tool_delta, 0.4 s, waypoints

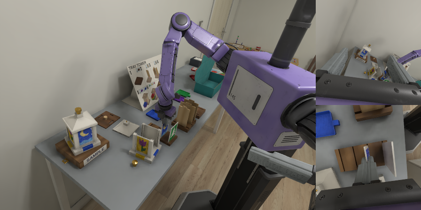R 105 592 769, 14 97 21, 83 0 -55, 3. L 145 217 154, -79 13 60, 52 -38 76, 94. Base. Camera 694, 6 53 84, 99 -11 0

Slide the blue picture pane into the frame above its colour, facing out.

R509500465500500500497 L500500500 B500500500
